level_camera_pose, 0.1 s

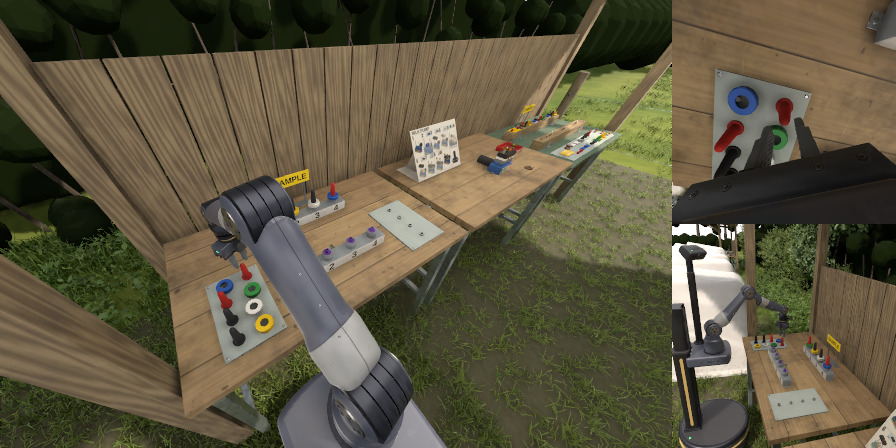R -336 622 498, 1 100 0, 43 0 90, 32. Base. Camera 1579, 0 67 74, 100 0 0
R416656375501600500543500590032 B500500500

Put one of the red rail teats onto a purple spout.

R416659375500600500543500590032
